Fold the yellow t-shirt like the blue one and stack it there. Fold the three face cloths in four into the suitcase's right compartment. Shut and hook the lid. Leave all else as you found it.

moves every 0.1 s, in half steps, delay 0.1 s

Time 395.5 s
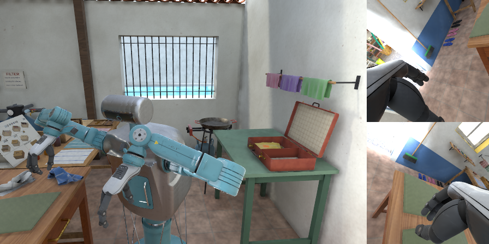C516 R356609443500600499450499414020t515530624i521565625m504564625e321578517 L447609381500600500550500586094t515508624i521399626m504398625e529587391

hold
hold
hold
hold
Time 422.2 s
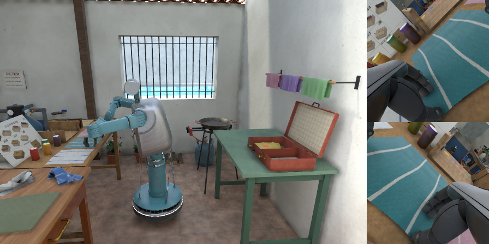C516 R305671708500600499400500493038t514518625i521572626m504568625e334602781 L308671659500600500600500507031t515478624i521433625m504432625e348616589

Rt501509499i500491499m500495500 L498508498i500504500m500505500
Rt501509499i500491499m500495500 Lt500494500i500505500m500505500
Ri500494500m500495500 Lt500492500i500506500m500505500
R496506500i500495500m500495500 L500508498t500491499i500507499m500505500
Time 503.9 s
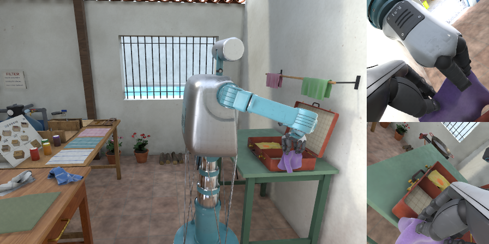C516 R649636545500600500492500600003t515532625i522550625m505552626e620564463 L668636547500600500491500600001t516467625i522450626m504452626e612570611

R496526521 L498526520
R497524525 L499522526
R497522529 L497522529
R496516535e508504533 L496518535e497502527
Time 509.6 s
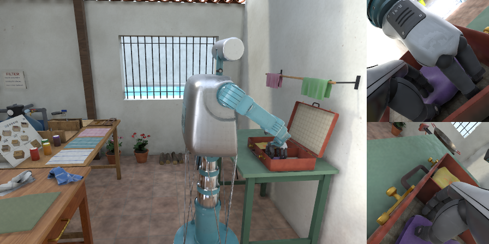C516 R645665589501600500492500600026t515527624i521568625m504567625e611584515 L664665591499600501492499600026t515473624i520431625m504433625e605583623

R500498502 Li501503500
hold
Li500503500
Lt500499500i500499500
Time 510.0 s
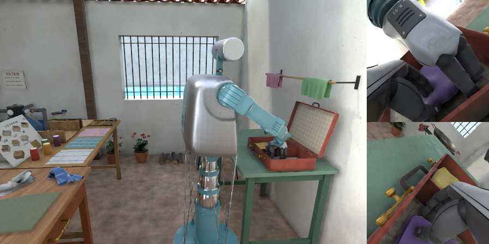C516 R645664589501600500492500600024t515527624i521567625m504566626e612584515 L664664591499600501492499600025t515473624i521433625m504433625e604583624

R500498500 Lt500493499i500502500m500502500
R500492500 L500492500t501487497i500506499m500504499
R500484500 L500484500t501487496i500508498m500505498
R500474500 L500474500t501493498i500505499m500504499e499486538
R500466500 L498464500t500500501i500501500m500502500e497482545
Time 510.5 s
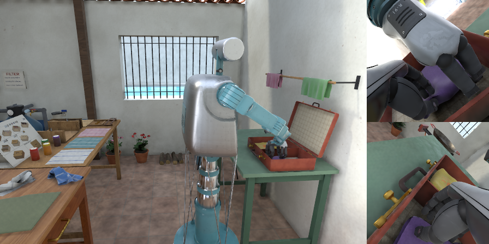C516 R645662589501600500492500600024t515527624i521567625m504566626e613583514 L664662591499600501492499600008t516461621i521439624m504437624e604583627

R500454500 L498454502t499504502i500498501e496478547
R500444500e519482472 L500444500t499505502e497474543
R500436500 L500438500t499510502i500495501m500496501e499470540
R500436500 L500436500i500496501e498468536
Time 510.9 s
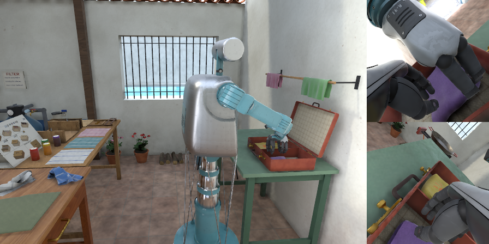C516 R645652589501600500492500600024t515527624i521567625m504566626e617579508 L664652591500600501492499600012t515465623i521437624m504438624e604578636

R500460498 L500460500
L500486500
R500500500
R500500500t500499500i500501500m500502500 Lt500501500
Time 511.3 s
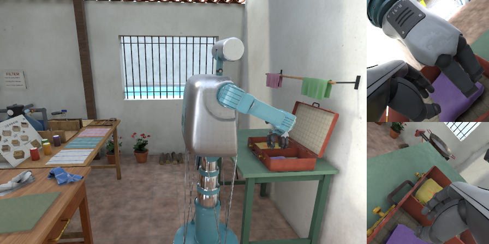C516 R645645589501600500492500600024t515527624i521567625m504566626e620575504 L664645591499600501492499600023t515472624i521434625m504434625e604574641

R500488486502510500500t500493500i500507500m500507500 L497488512498490498500t500506500i500494500m500494500
R498472466506524499500t500488500i500512500m500512500 L493472527496476497500t500512500i500489500m500488500
R498460454508530499500t500485500i500514500m500515500 L491460537494468497500t500516500i500484500m500485500
R496458452508532499500i500510500 L491458539492468497500m500489500
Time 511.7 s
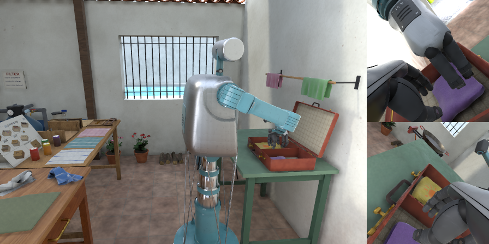C516 R645641585502600502503498600042t515518624i521576625m504576626e622573498 L663641595501600499481501598040t515480624i521426625m504425625e601573647

R496458454508534499500 L491458539492468497500i500494500m500494500
R494460454508534501500 L491460539492468497500
R496460452508532501500 L489458538492466497500
R496460452508532501500 L491458537492466497500
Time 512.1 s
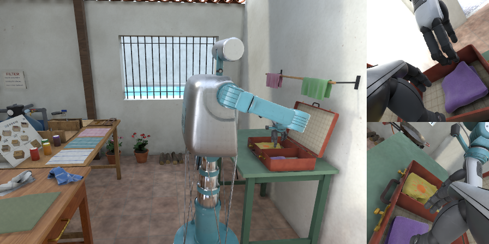C516 R644632575504600508526492596058t515510624i521583625m504584626e623569481 L662632603504600493458508590057t515489624i521417625m504417625e593568660

R496458454508534499500 L491458537494468497500e459466545
R496460454506534499500 L491460537494468497500
R498472468504524500500 L491472527494476499500
R500488486 L496488513
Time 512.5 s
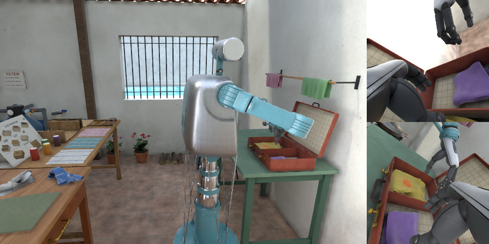C516 R644623565507599512548486587058t515510624i521583625m504584626e619570468 L660623610509599490438513577057t515489624i521417625m504417625e584562670

hold
hold
hold
hold
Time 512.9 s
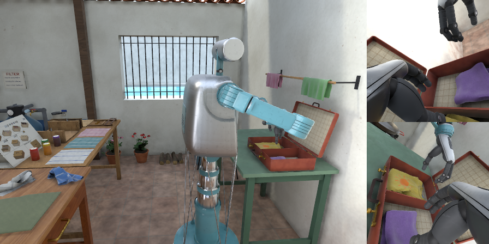C516 R644622564507599512550486586058t515510624i521583625m504584626e619570466 L660623611509599489436514576057t515489624i521417625m504417625e582561672

R498502500
hold
hold
L498500500
hold
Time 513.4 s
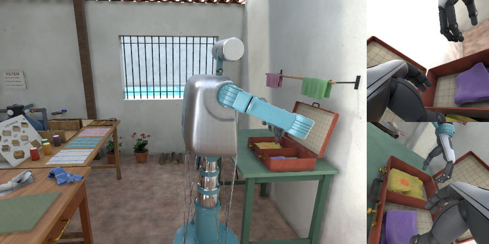C516 R644623565507599512550486586058t515510624i521583625m504584626e619570466 L660623611509599489437514576057t515489624i521417625m504417625e583561672

hold
B500502500
B500512500
R498500502 B500527500
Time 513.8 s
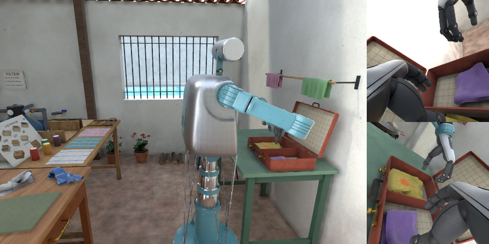C516 R644623565507599512550486586058t515510624i521583625m504584626e619570466 L659623611509599489437514576057t515489624i521417625m504417625e582561672

B500541499
B500550499
B500553500
B500548500
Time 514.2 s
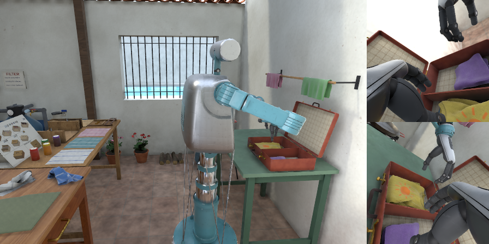C516 R642623581507599512550486586058t515510624i521583625m504584626e617571482 L658623627509599489437514576057t515489624i521417625m504417625e581561688

B501536499
B501520499
hold
L501498492
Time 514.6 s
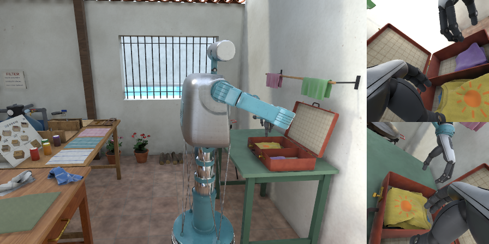C516 R641623598507599511550487586058t515510624i521583625m504584626e616571499 L657623644509599489437514576057t515489624i521417625m504417625e580561705

hold
hold
R500500504
hold
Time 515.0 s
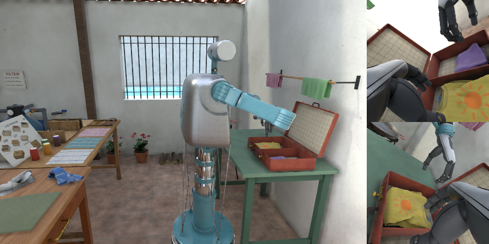C516 R641623596507599512550486585058t515510624i521583625m504584626e616571498 L657622643509599489437514576057t515489624i521417625m504417625e580561704

hold
hold
hold
R510474487502514498500 L499474492498486498500
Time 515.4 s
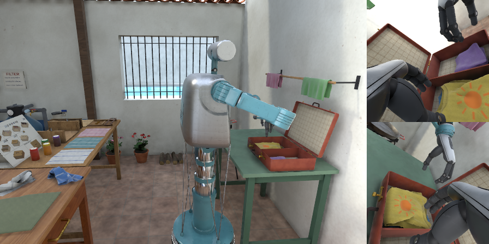C516 R641623597507599512550486585058t515510624i521583625m504584626e616570498 L657622643509599489437514576057t515489624i521417625m504417625e580561704

R519448472503526496500 L500448482497472494500
R522436463505532495500 L499434476497468494500
R524436465505534495500 L497436476497468494500
R526436467505534495500 L499438478495466495500
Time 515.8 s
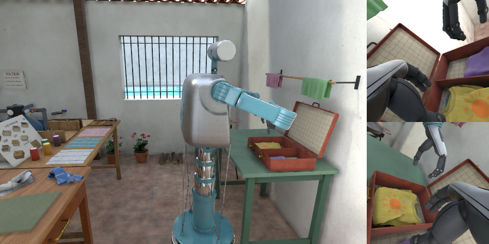C516 R644614592511599513562483577058t515510624i521583625m504584626e615569494 L657614640513599489426517566057t515489624i521417625m504417625e579557706

R524436467503532496500 L499438478495466495500
R522438467503532496500e505474489 L499436478495466495500
R524438467503534496500e505474493 L499436478497466494500
R524436467503534496500e505474495 L499436478497466494500
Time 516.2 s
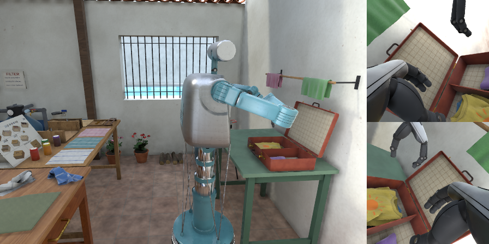C516 R649600585518598512578478559058t515510624i521583625m504584626e615565491 L657600635519598491413522545057t515489624i521417625m504417625e579556706

R524436469503532496500e508470499 L501434478495466493500
R527430476503526494500 L507430479497474494500
R531422486501518494500 L516424482499480494500
R531418490501516494500 L520418483499484494500
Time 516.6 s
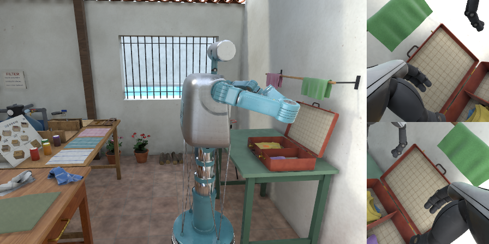C516 R655586578524596511588474539058t515510624i521583625m504584626e616559491 L657586631526596493407527524057t515489624i521417625m504417625e584553703

R531418490501516494500 L520418483500484496500e535460476
R531418490501516496500 L520418483501484496500
R533418492501514496500 L520418481501484494500
R533418492501514494500e508448517 L520418483499484494500
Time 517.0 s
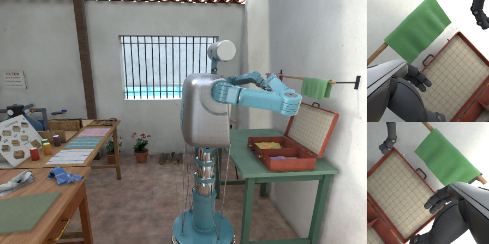C516 R661569576529595509591470528058t515510624i521583625m504584626e619551494 L662569628530595497405530512057t515489624i521417625m504417625e592545697

R531418492501516494500e509450521 L520418483499486494500
R531418490501516494500e507454521 L520418483499486494500
R531420490501516494500e505456524 L520420483499484494500
R533416490501516494500 L520418483499484494500
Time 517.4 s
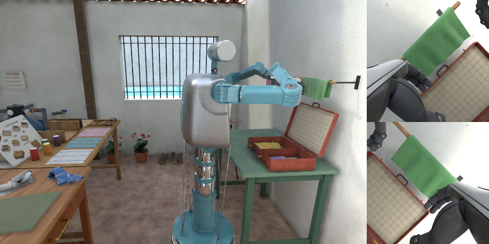C516 R668552574533594506593466518058t515510624i521583625m504584626e621541498 L666551624534594500406534502057t515489624i521417625m504417625e599537689

R533420492501514494500 L524420485501486494500
R552430500500510496500 L547430492501490496500
R571440507500504498500 L570440497
R582446510 L583446502500500500500
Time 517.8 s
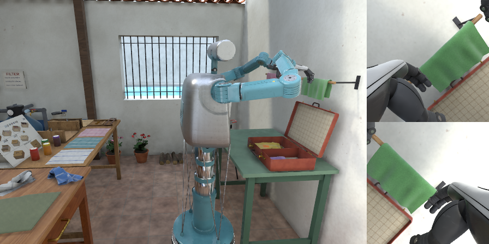C516 R677535572537593503593463508058t515510624i521583625m504584626e621531504 L673535621537593503408537492057t515489624i521417625m504417625e603528679

R582446512 L585446502e515466446
R582444512 L583446502
R576448511 L577448503
R549468506 L549468502
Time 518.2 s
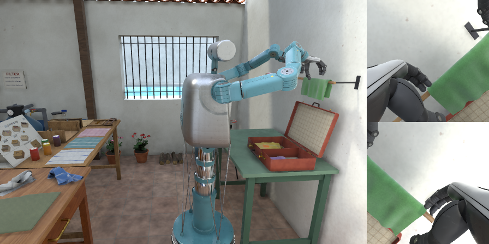C516 R694523574536593503593464508058t515510624i521583625m504584626e622524516 L690523621536593503407536492057t515489624i521417625m504417625e607520667

L518490502
hold
R500500500
hold
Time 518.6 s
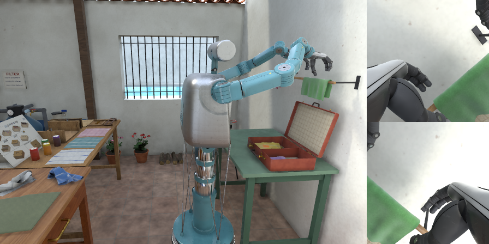C516 R700519574537593503593463508058t515510624i521583625m504584626e621521521 L696519621537593503407537492057t515489624i521417625m504417625e608518661

L502500500
R502500500
R504500500
hold
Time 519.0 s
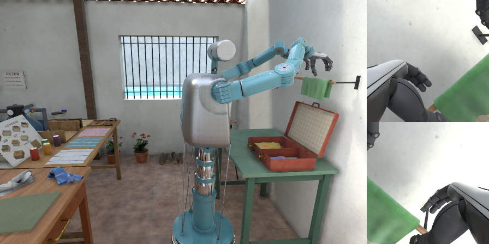C516 R701519574537593503592463508058t515510624i521583625m504584626e622521521 L696519621537593503408537492057t515489624i521417625m504417625e608518661

hold
hold
R517506504t500503500i500499500m500499500 L519508504t500497500i500501500m500501500
R535512506t500508500i500496500m500498500 L537514509t501491500i500504500m500502500
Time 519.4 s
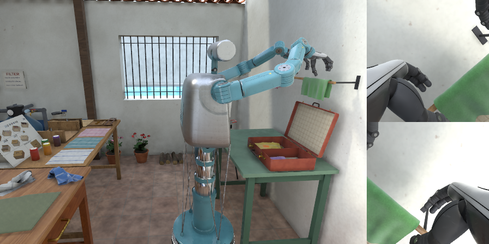C516 R701519574537593503592463508058t515510624i521583625m504584626e622521521 L697519621537593503408537492057t515489624i521417625m504417625e608518661

R543516509t500502500i500498500 L548518510t500497500i500501500m500501500
R543518509t500504500i500497500m500498500 L545518509t500493500i500505500m500503500
R529526507t500498500i500499500m500498500 L533528506500500498500t500503500i500501500m500501500
R516538502 L519538504m500501500
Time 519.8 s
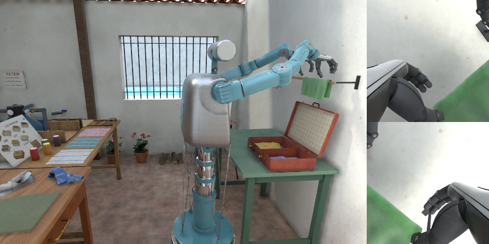C516 R710523576537593503593463508050t515515624i521580625m504582626e621521528 L706523623537593503407537492047t515482624i521421625m504419625e609519655

R512546501 L512544501
R512542501e507520489 L512542501i500499500
R508526501 L508528501
R502508500
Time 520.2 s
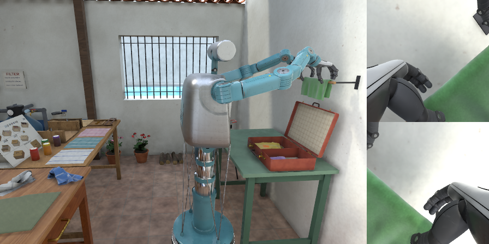C516 R713532576537593503593463508051t515514624i521580625m504580626e623526527 L709532623537593503408538492051t515486624i521420625m504419625e611524656

hold
hold
hold
hold
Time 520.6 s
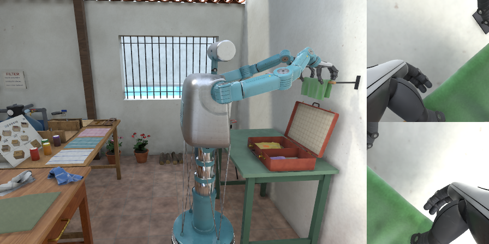C516 R712532576537593503592463508051t515513624i521580625m504580626e623526527 L709532623538593503408538492052t515486624i521420625m504419625e611525656

hold
L500500500
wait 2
Rt500505500i500495500m500494500 Lt500495500i500505500m500505500
hold
Rt500505500i500495500m500494500 Lt500495500i500505500m500505500
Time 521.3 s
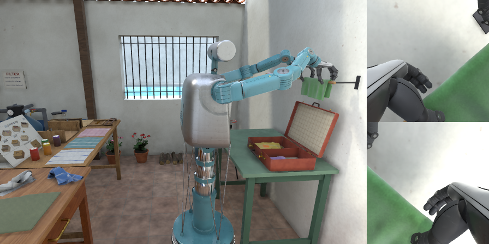C516 R713532576537593503592463508046t515516624i521577625m504577626e623526527 L709532623538593503408538492047t515484624i521423625m504422625e611525656

Rt500504500i500495500m500494500 Lt500496500i500505500m500505500
Rt500504500i500495500m500494500 Lt500496500i500505500m500505500
Rt500504500i500495500m500494500 Lt500496500i500505500m500505500
Rt500504500i500495500m500494500 Lt500496500i500505500m500505500
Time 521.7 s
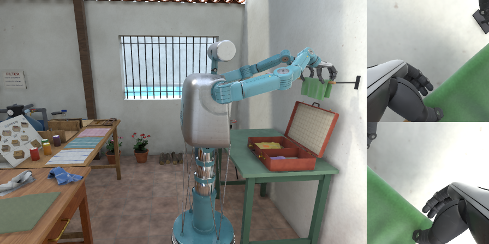C516 R713532576537593503592463508034t515521625i521571625m504570626e623526527 L709532623538593503408538492035t515479625i521429625m504429625e611525656

Rt500505500i500495500m500494500 Lt500496500i500505500m500505500
Rt500505500i500495500m500494500 Lt500495500i500505500m500505500
Rt500505500i500495500m500494500 Lt500495500i500505500m500505500
Rt500505500i500495500m500494500 Lt500495500i500506500m500505500
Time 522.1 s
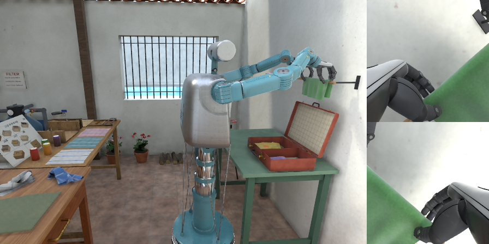C516 R713532576537593503592463508022t515526625i521565626m504563626e623526527 L709532623538593503408538492024t515474625i521435626m504435625e611525656

Rt500505500i500494500m500493499 Lt500495500i500506500m500505500
Rt500506500i500494500m500495499 Lt500494500i500507500m500506500
Rt500507499i500493499m500497498 Lt500493499i500508499m500507499
Rt500503499i500492499 Lt500497499i500503499m500508499
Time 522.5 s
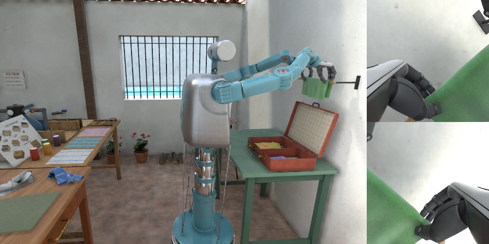C516 R713531576537593503592462508017t515528625i521561626m504561627e623526527 L709532623538593503408538492019t515473625i521438627m504438627e611525656

Rt500507498i500494498m500495498 Lt500492498i499508498m500504498
Rt500511497i499492497m500493498 Lt500488497i499510497m500505497
Rm500494498
hold
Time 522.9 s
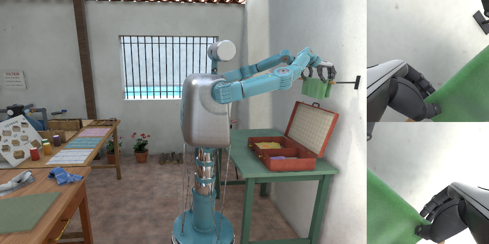C516 R713531576538593503592462508016t515529625i521560626m504560626e623526527 L709531623538592503408538492018t515472625i521439627m503439626e611525656

Lm501505498
hold
hold
hold
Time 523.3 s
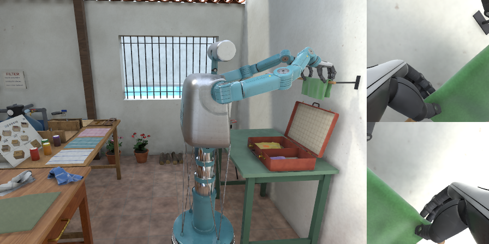C516 R713531576537593503592462508016t515529625i521560626m504560626e623526527 L709531623538592503408538492018t515472625i521439627m504439626e611525656

hold
hold
hold
R500502500t501512497i500492497 L500502500t501487497i499510497
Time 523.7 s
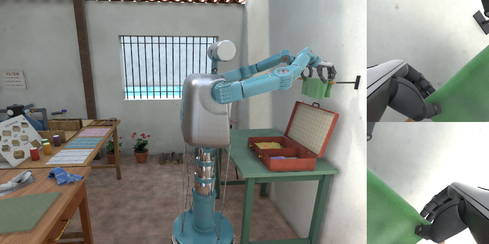C516 R713531576537593503592462508016t515529625i521560626m504560626e623526527 L709531623538592503408538492018t515472625i521439627m504439626e611525656

R500500500t501515496i500490496m500493497 Lt501484496i499513496m500506498
Rt501516496i499489497 L500500500t501483496
R500498500i499490497 L500500502
R500498500 L500500502
